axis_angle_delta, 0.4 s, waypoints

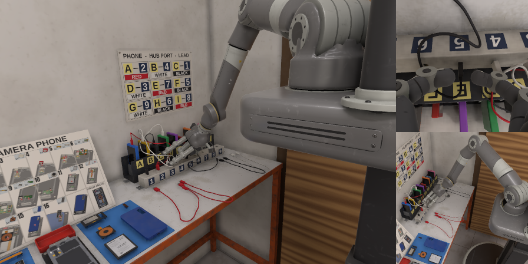R 700 -200 849, 60 4 -80, 5 99 9, 21, tips 0 -22 158, 30 125 157, 0 23 161, -30 125 157. Base. Camera -108 535 1267, 68 -68 -27, -72 -70 -4

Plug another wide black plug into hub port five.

position: -4.0 -0.2 2.5; rotation: -0.94 -0.33 0.11 0.1; gripper: 2.0; thumb: 0.0 0.0 0.0; index: 0.0 0.0 0.0; middle: 0.0 -0.2 0.0; ring: 0.0 -0.1 0.0
base: 0.0 0.0 0.0
